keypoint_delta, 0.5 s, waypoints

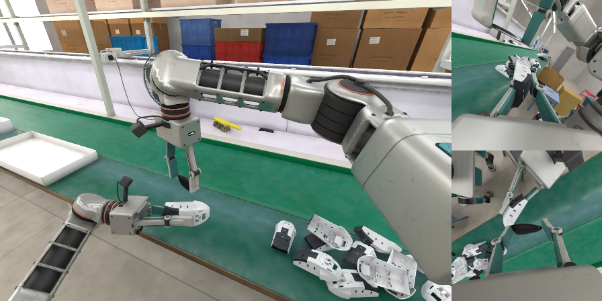R -114 340 447, -1 100 1, -74 -1 67, 75. L -101 421 384, 100 3 -6, -5 -26 -97, 14. Camera 583, 0 49 87, 100 0 0

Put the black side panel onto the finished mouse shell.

R490505452521500564481500437 L500500500501503514499496486
